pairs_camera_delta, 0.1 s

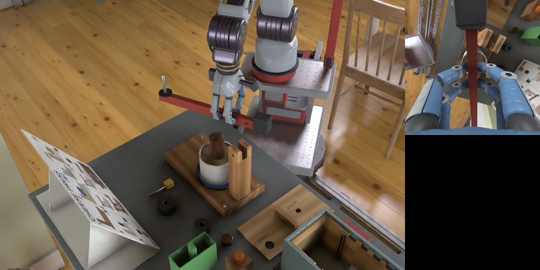R 71 -56 1237, 5 74 68, -48 61 -63, 9, tips 18 -12 145, 18 13 145, -18 13 145, -18 -12 145. Base. Camera 1087, -5 -73 -68

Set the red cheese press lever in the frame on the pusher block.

position x=-2 y=+1 z=-4 rotation rx=+0.2 ry=+2.9 rz=+2.7 grip=-9 thumb thumb_x=+0 thumb_y=+28 thumb_z=-17 index index_x=+0 index_y=-41 index_z=-29 middle middle_x=+0 middle_y=-40 middle_z=-28 ring ring_x=+0 ring_y=+39 ring_z=-27 | base forward=+0 left=+0 turn_left=+0.0
